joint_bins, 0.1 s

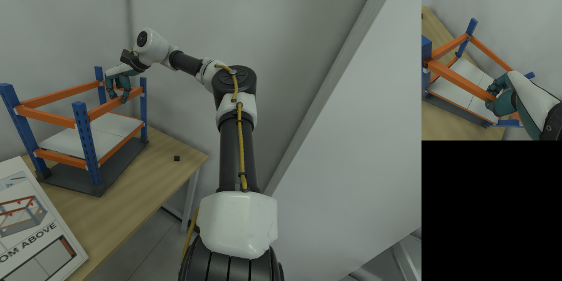R joints -4 115 56 -37 57 139, 522 -592 300, 5 -2 -100, 100 6 4, 9, tips 14 34 124, 25 57 126, 6 58 126, -10 41 58, -21 39 54. Torso joints 185. Base. Head -76 29. Camera 113 -94 555, 10 -84 -53, -95 -24 19

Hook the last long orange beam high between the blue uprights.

127 128 126 130 130 127 0 128 128 128 128 128 128 128 128 128 128 128 128 128 128 128 128 128 128 128 128 128
